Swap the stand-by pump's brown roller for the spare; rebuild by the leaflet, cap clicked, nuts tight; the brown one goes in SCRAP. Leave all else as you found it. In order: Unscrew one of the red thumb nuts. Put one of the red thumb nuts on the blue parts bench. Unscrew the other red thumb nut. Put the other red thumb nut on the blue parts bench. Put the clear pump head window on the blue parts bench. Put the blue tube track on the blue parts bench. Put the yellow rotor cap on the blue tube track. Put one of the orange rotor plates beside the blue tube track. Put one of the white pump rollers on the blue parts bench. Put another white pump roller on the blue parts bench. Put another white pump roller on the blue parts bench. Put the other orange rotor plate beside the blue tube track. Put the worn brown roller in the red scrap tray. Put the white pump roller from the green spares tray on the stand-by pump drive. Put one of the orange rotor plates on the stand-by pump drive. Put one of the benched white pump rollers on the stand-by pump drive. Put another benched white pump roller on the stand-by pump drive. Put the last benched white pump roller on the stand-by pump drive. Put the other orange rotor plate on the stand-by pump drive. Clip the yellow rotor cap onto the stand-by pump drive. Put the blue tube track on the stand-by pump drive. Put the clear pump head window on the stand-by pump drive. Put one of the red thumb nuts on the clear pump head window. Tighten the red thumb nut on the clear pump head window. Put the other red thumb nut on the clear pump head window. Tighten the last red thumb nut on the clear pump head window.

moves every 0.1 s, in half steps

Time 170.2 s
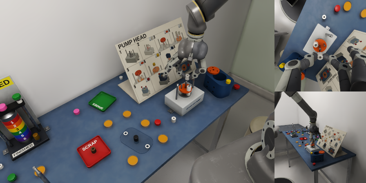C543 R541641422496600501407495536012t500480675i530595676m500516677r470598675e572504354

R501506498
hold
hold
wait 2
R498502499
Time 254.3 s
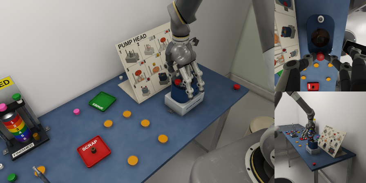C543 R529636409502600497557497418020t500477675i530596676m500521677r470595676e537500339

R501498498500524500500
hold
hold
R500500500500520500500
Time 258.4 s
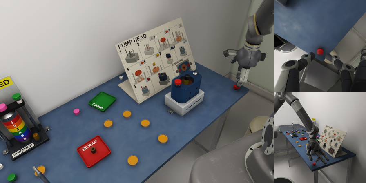C543 R608663437500600503530497595032t500471676i530625657m500527678r470625657e588522370

hold
hold
hold
hold
R500510500
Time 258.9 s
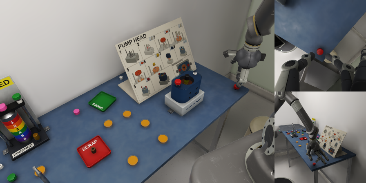C543 R608663437501600503530496595032t500471676i530625657m500527678r470625657e588522370

R500522500
R502532501
R502538501
R501530498
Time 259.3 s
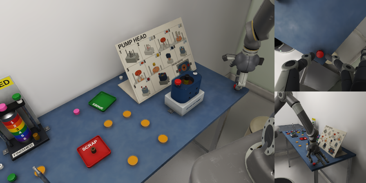C543 R608668437501600503530497595032t500471676i530625657m500527678r470625657e588526373

R500520500t500505500m500496500
R500510500m500495500
Rt500505499m500495499r500499501
Rt500515495i500495504m500479492r500495505
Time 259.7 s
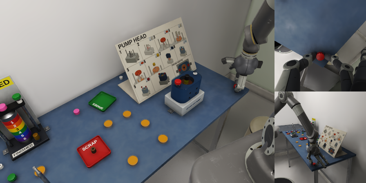C543 R608672437501600503530497595025t500475676i530625657m500523678r470625657e589527374

Rt500516494i500493506m500477491r500493506
R500500500i500492506m500479492r500493506
Rt500513495i500492506m500481493r500492506
Rt500512496i500492506m500482494r500492506
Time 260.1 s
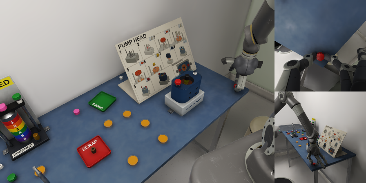C543 R608673437501600503530496595021t500477675i530616664m500521677r470617664e589527374

R500496500t500511496i500492505m500483494r500492506
R498478499500498500500i500492505r500492505
R491456498500492500500i500492505m500484494r500492505
R472432494500470500500t500510497i500492505m500484495
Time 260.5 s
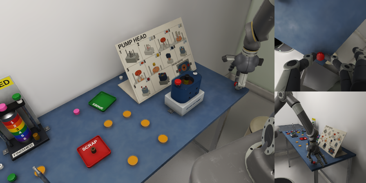C543 R608668437501600504528496596021t500477675i530606670m500522677r470606671e588524372

R449420492500444500500i500492505r500494503
R431420489500424500500i500492504
R420428487497412500500t500509497m500485495r500496502
R415434487497408500500t500508497i500496502m500487495r500496502
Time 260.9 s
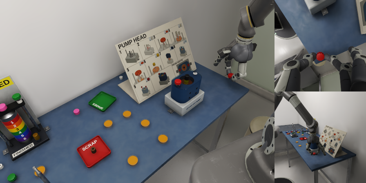C543 R594651434499600504474496596022t500477676i530597675m500522678r470600674e586512362

R414438485499408502500t500507498m500489496r500496502
R409438485500406500500
R409440485500406500500i500499500m500490497r500497501
R408442486497408500500t500507498
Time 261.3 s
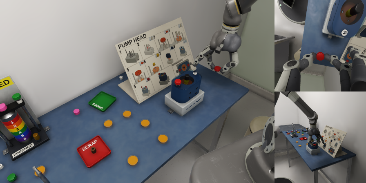C543 R574637431498600503417496555022t500476676i530595676m500522678r470596676e583505353

R408448486497410500500
R412460487499422502500t500506498r500499500e494490488
R420478487499436502500m500491497
R443504493499460502500
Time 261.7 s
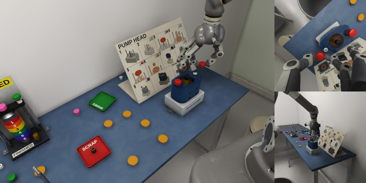C543 R555628427497600500400497498022t500476676i530595676m500522678r470594676e580502350

R468526496500482500500
R486526499500494500500
R496516499
hold
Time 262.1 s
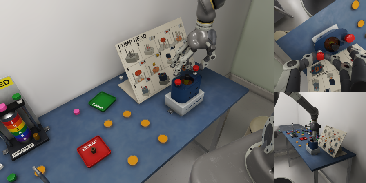C543 R550633427497600500401497489022t500476676i530595676m500522678r470594676e580504353

R500502500
hold
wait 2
R501502498
R501504498
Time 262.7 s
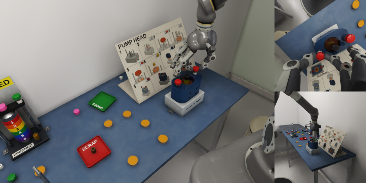C543 R551633427497600500401497490022t500476676i530595676m500522678r470594676e580504353

R501508498
R500508500
R500506500
hold
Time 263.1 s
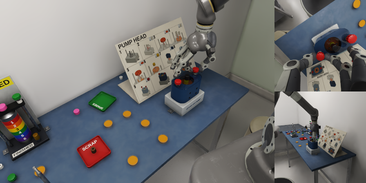C543 R551635427497600500401497490022t500476676i530595676m500522678r470594676e580505354

hold
R500500500500528500500
R500500500500560500500
R498500499500582500500
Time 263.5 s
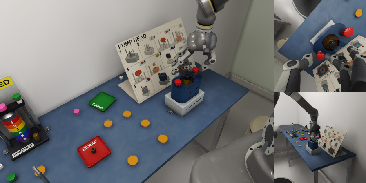C543 R551635427497600501402497520022t500476676i530595676m500522678r470594676e578504353

R498500499500594500500
R500500500500600500500
R500500500500600500500t500507498m500489497
R500500500500600500500
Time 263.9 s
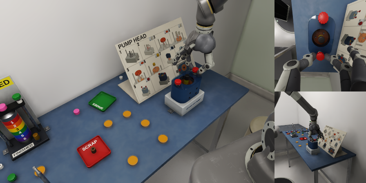C543 R551635427498600503443497582022t500476676i530595676m500522678r470594676e571502352

R500500500500600500500
R500500500500602500500
R500500500500602500500t500506498m500491497
R500500500500600500500t500505498m500493497
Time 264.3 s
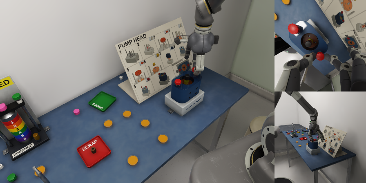C543 R550635427500600503517497598022t500476676i530595676m500522678r470594676e563501351

R500500500500602500500i500501500m500493498r500501500e473502500
R500500500501604498500i500502499r500502499
R500500500501604498500t500508497m500489496
R500500500500606500500t500510497i500500499m500487495
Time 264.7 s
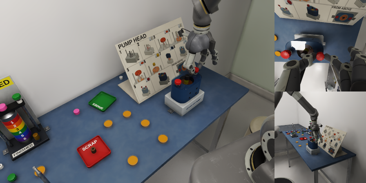C543 R550635427503600502577496564022t500476676i530596676m500522678r470596676e556501350

R500500500500608500500i500499500m500486495r500499500
R500500500500608500500t500511497i500499501m500485495r500499501
R500500500500610500500
R500500500500610500500t500510497e475508504
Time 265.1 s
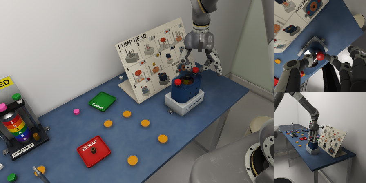C543 R550635427503600499597497475022t500476676i530595676m500521677r470595676e549503351

R502500501500606500500t500507498m500490497
R502500501500590500500t500501499m500497499
R500500500500556500500t500499500i500500499m500501500
R500500500500498500500t500498500m500502500r500500499
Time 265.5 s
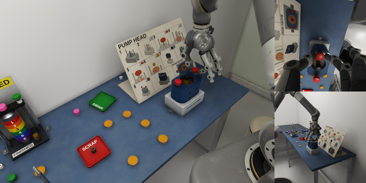C543 R550635427502600498570497429025t500475676i530595676m500523678r470595676e545504351

R501500498500446500500t500496500m500503500
R501500498500408500500i500501500
R500500500500390500500r500501500
R500500500500386500500i500507497r500508497
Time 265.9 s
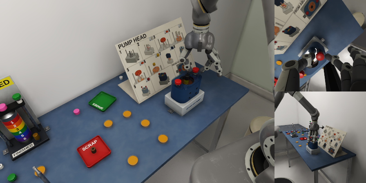C543 R551635427503600499598497481030t500472676i530596675m500525678r470595675e549503351

R500500500500388500500t500499500i500517490m500501500r500518491
R500500500500392500500i500520488r500520488
R500500500500394500500i500519488m500501500r500516489
R501500498500394500500i500513491r500512491
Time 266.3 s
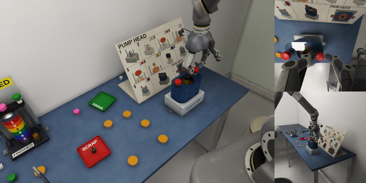C543 R550635427503600502572496569032t500471676i530619662m500526678r470617663e556502351

R501500498500396500500i500507494r500508493e540496500
R500498500500396500500i500503497r500505496
R500498500499398502500i500503497r500502498
R500500500499400502500r500504496
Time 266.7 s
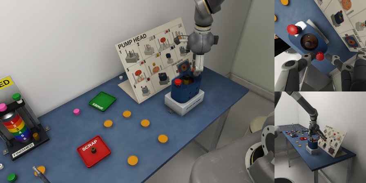C543 R550635427500600503501497600032t500471676i530621660m500527678r470622659e564501351

R502500501500400500500r500503497
R501500498500400500500i500505496r500503497
R501500498500400500500r500504496
R500502500500400500500i500502498
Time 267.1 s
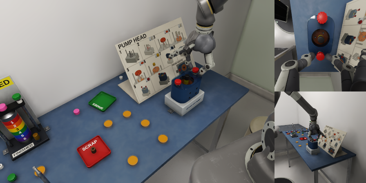C543 R551635427498600503430496572032t500471676i530625657m500527678r470622659e571502351

R500502500500400500500
R502500501500400500500r500503497
R502498501500408500500t500505500m500495500
R500500500500422500500r500503497
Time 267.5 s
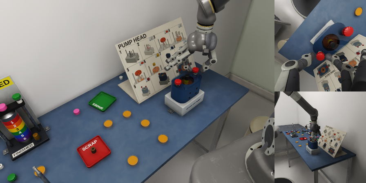C543 R551635427497600501401496514031t500472676i530625657m500526678r470621660e577504353

Rt500501500m500499500r500503497
R500500500498518499500t500508497i500496503m500487495r500501499
R500500500500564500500t500515494i500493506m500476490r500498502
R500500500500590500500t500520492i500493506m500469486r500494505
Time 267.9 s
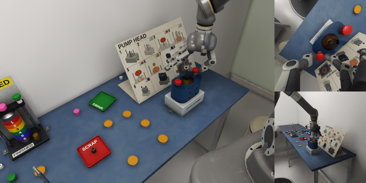C543 R550635427497600501404497528022t500476675i530620661m500521677r470619662e577504353

R500498500500600500500t500521491i500492506m500469485r500493506e476492495
R500498500500600500500i500492506m500468485r500492506
R500498500500602500500t500521492i500492506m500469486r500494504
R500498500500602500500t500520492i500492505r500495503
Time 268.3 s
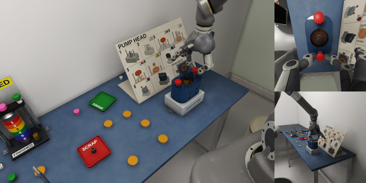C543 R550635427498600503452497587021t500477675i530611668m500521677r470610669e570502352

R500498500500600500500i500492505m500470486r500496503
R500498500500600500500i500492505m500471487r500494503
R500498500500602500500t500519493i500492505
R500498500500602500500r500500499
